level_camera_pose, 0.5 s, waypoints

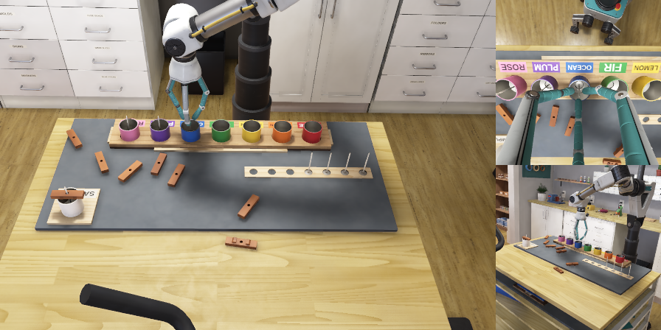R -138 860 998, 0 100 0, 88 0 -48, 19, tips 0 -16 200, 14 8 199, -13 8 200. Base. Camera 1818, 2 72 69, 100 -3 0
R466715500500600500588500452019t500500500i500500500m500500500 B500500500

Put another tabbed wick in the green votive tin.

R484705493500600500588500452017i499499500m501499500
